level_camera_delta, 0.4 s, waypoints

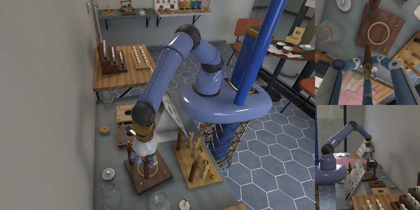R -36 621 398, 0 100 0, 96 0 29, 16, tips 0 -16 146, 15 8 146, -13 7 146. Base. Camera 815, 1 64 77, 100 -2 0

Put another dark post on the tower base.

R474513490500444500485t500513493i483490490m517492490
